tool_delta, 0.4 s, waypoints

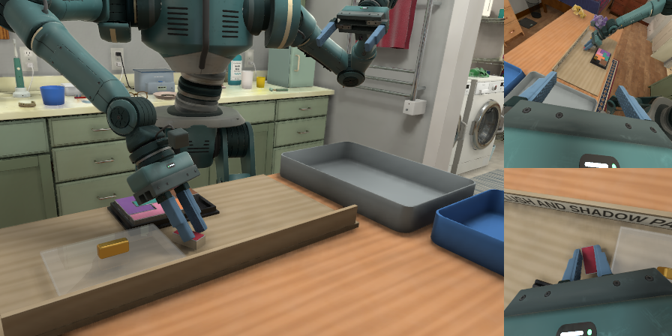R -81 316 590, 51 81 -29, -49 0 -87, 24. L 211 25 964, -54 53 -65, -78 -2 63, 110. Base. Camera 355, 2 33 94, 100 -5 0

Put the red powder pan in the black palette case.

R504500495501501499494 L501501500500500500500 B500500500
